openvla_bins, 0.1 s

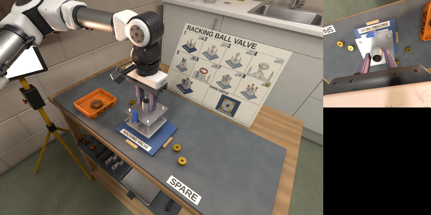R -46 -12 535, -5 73 68, -80 -44 41, 38. Camera 504, 5 -73 -69

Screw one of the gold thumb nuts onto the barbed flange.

128 127 127 128 128 128 103
